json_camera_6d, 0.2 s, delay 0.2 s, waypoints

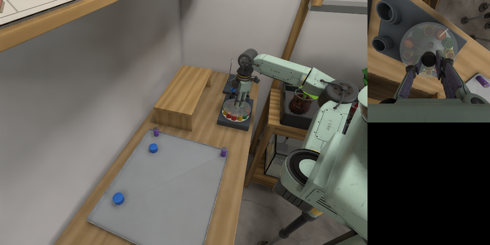R 290 -110 1009, 3 70 71, 16 70 -70, 32. Base. Camera 762, -3 -70 -71
{"arm": {"position": [0.290, -0.110, 1.009], "rotation": [0.987, -0.132, 0.096, 0.161, 0.697, -0.699], "gripper": 0.032}, "base": [0.000, 0.000, 0.000]}

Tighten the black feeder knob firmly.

{"arm": {"position": [0.291, -0.110, 1.008], "rotation": [0.969, 0.159, -0.192, -0.248, 0.693, -0.677], "gripper": 0.000}, "base": [0.000, 0.000, 0.000]}
